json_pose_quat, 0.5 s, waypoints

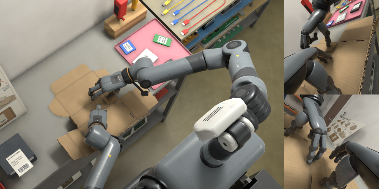R 516 -30 38, 18 36 -92, 38 83 40, 56, tips 20 14 124, 27 86 125, 6 86 125, -13 40 67. L 427 46 16, 2 -1 -100, -76 66 -3, 96, tips 17 13 122, 29 -106 123, 6 -108 124, -13 -40 67. Camera 50 386 1544, 22 -33 -92, -66 -74 11
{"right": {"position": [0.516, -0.030, 0.038], "rotation": [0.049, 0.211, 0.956, 0.198], "gripper": 0.056, "thumb": [0.020, 0.014, 0.124], "index": [0.027, 0.086, 0.125], "middle": [0.006, 0.086, 0.125], "ring": [-0.013, 0.040, 0.067]}, "left": {"position": [0.427, 0.046, 0.016], "rotation": [0.008, -0.415, 0.910, -0.011], "gripper": 0.096, "thumb": [0.017, 0.013, 0.122], "index": [0.029, -0.106, 0.123], "middle": [0.006, -0.108, 0.124], "ring": [-0.013, -0.040, 0.067]}}

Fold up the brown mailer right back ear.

{"right": {"position": [0.523, -0.036, 0.073], "rotation": [0.045, 0.302, 0.940, 0.150], "gripper": 0.096, "thumb": [0.017, -0.019, 0.119], "index": [0.029, 0.106, 0.124], "middle": [0.006, 0.107, 0.124], "ring": [-0.013, 0.040, 0.066]}, "left": {"position": [0.428, 0.047, 0.009], "rotation": [-0.001, -0.412, 0.911, 0.004], "thumb": [0.017, 0.015, 0.120], "index": [0.030, -0.106, 0.124], "middle": [0.006, -0.108, 0.125]}}
